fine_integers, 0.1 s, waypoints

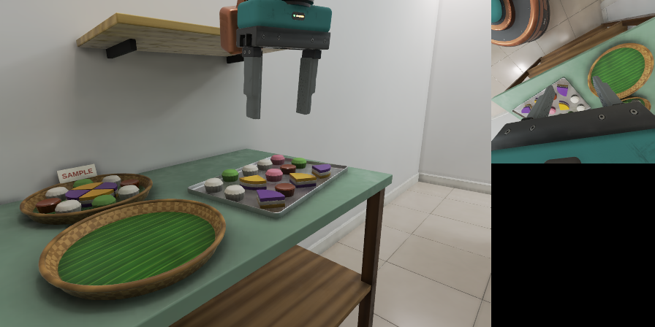R 420 373 218, 12 -1 -99, 13 99 1, 73. Camera 144 638 241, 78 -57 -25, -60 -80 -4
41955,37330,21802,1913,30181,-35,7290

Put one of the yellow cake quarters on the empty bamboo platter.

45225,31713,19671,2283,29894,-112,6690
